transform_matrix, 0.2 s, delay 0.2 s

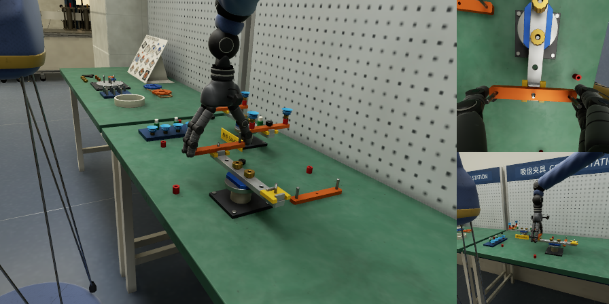R 564 -281 113, 1 -1 -100, -100 -3 -1, 152, tips 0 -95 175, 15 91 178, -15 91 178. Base. Camera 152 -1046 446, 46 80 -38, 88 -48 6
matrix: 0.030 -1.000 0.006 0.564 -1.000 -0.030 -0.005 -0.281 0.006 -0.005 -1.000 0.113; gripper: 0.152; thumb: 0.000 -0.095 0.175; index: 0.015 0.091 0.178; middle: -0.015 0.091 0.178
base: 0.000 0.000 0.000

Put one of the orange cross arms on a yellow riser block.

matrix: 0.030 -1.000 0.007 0.567 -1.000 -0.030 -0.005 -0.284 0.005 -0.007 -1.000 0.145; thumb: 0.000 -0.101 0.171; index: 0.015 0.099 0.173; middle: -0.015 0.100 0.173
